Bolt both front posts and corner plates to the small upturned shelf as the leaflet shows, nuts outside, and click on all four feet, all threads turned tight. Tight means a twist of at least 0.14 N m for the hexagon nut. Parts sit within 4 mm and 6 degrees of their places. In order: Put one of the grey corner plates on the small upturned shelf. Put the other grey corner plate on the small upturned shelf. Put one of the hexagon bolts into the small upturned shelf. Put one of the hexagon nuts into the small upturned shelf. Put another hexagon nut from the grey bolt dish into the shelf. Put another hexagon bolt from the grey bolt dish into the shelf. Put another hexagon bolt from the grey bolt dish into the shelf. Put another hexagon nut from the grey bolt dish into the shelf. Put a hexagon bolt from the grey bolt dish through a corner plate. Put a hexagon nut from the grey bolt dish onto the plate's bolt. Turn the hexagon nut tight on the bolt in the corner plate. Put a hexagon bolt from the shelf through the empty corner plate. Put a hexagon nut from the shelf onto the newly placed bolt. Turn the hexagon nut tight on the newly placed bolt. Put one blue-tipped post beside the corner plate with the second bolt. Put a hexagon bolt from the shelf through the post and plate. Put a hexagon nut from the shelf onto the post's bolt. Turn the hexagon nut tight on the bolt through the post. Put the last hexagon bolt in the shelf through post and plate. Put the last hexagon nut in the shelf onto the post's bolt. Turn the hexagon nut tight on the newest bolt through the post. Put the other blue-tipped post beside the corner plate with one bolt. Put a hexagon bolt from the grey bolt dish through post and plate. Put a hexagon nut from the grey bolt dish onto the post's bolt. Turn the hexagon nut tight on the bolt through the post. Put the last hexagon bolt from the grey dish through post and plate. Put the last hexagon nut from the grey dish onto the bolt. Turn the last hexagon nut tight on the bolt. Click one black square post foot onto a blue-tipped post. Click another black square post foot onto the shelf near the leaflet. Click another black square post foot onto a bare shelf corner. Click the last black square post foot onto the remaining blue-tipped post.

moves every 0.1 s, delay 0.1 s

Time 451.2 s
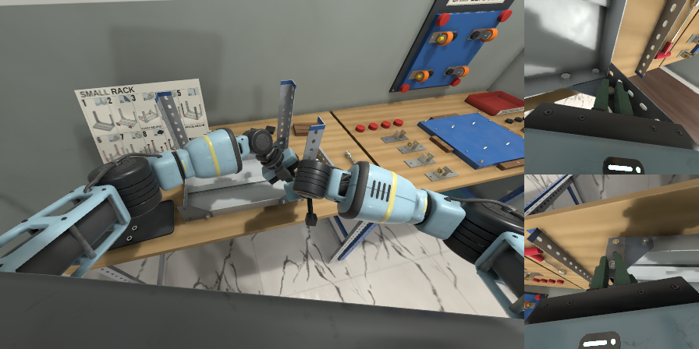C549 R532627340506589546403517480012e598580284 L531628348564576489577438517012e437575306 E505549

R496502498488500552500
R496499498489500550500e534514460
R496499498491500543500
R498498499494501527500
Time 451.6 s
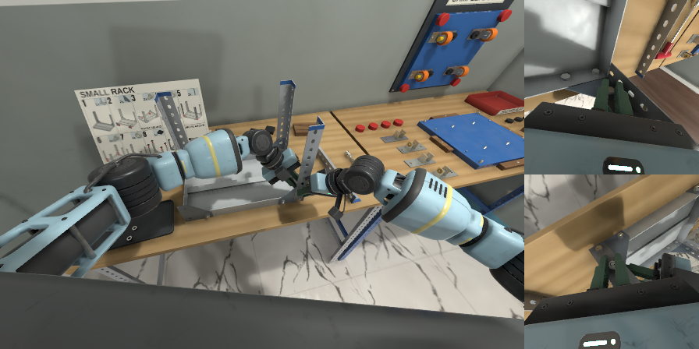C549 R530627340444576533417447482012e614586268 L531629348564576489577438517012e436575306 E505549

R499499500498501510510
R499501499502500489506
R501503499506500471500
R502501501509500457500
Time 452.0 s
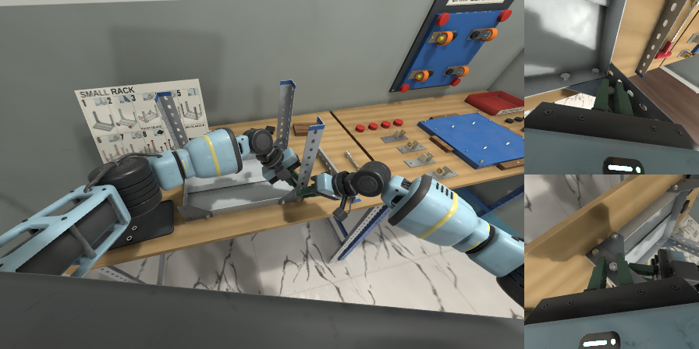C549 R530627340442575533419444483018e616588264 L531628348563577489577438517012e436575306 E505549

R504501502510500448500
R504499503511500449500
R504498502510500455500e453486537
R503498501506501471500
